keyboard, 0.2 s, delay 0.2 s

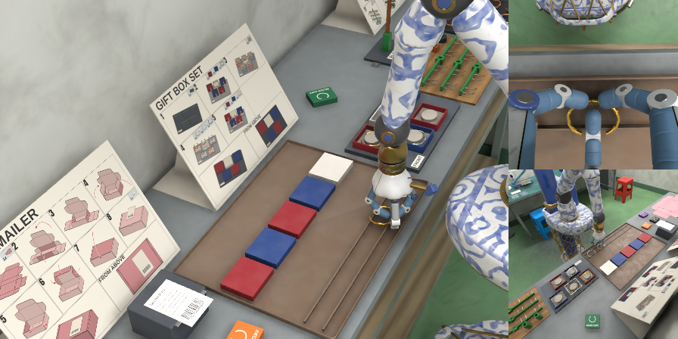R 247 1158 1216, 6 100 -3, -88 4 -48, 14, tips 0 -15 132, 13 7 133, -13 7 133. Base. Camera 1172, -4 63 77, 100 6 0

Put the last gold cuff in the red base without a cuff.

> x1 thumb 0 2 0 index -2 -1 0 middle 2 -1 0
